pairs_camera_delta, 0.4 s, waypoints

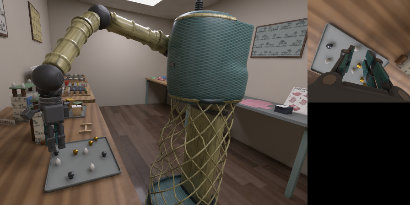R -354 144 572, -6 96 26, -67 -23 71, 34. Base. Camera 394, 6 -97 -25

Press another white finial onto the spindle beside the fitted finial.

position x=+6 y=+26 z=+0 rotation rx=-0.2 ry=-1.6 rz=+0.0 | base forward=+0 left=+0 turn_left=+0.0
